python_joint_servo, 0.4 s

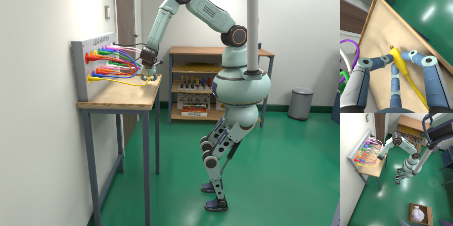R joints -17 44 105 116 -57 152, 471 -36 867, 11 -73 -68, -10 67 -74, 17, tips 0 -15 145, 20 7 145, -11 3 145. Torso joints 284. Base. Camera 273 1530 1245, 4 -93 -36, -100 -4 1
arm.servo_j([-0.300, 0.761, 1.840, 2.017, -0.987, 2.654])
arm.gripper.move(0.017)
arm.move_thumb(0.000, -0.015, 0.145)
arm.move_index(0.020, 0.007, 0.145)
arm.move_middle(-0.011, 0.003, 0.145)
torso.move(0.284)
base.move(0.000, 0.000, 0.000)

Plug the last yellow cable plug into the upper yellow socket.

arm.servo_j([-0.340, 0.661, 1.940, 2.002, -1.004, 2.646])
arm.gripper.move(0.002)
arm.move_thumb(0.000, -0.005, 0.140)
arm.move_index(-0.003, -0.004, 0.132)
arm.move_middle(0.009, -0.003, 0.132)
